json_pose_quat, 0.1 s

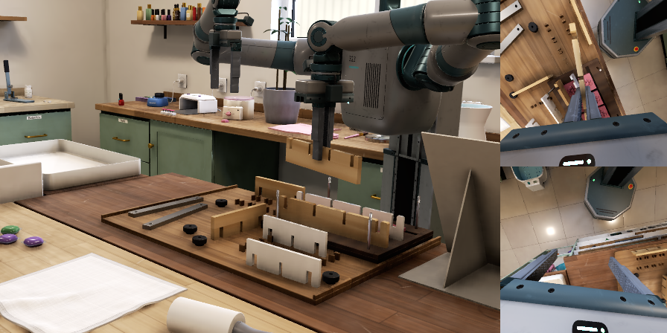R 468 -232 274, 0 0 -100, 0 100 0, 128. L 478 308 168, 1 1 -100, -100 -4 -1, 10. Base. Camera 1249 1432 425, -46 -87 -21, -89 46 3
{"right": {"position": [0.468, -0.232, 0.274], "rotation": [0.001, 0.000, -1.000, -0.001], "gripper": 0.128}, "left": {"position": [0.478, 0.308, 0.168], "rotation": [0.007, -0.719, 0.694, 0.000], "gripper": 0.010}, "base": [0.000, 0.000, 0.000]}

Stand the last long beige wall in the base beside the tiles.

{"right": {"rotation": [0.001, 0.000, -1.000, 0.000]}, "left": {"position": [0.426, 0.368, 0.134], "rotation": [0.006, -0.801, 0.598, 0.010], "gripper": 0.000}}
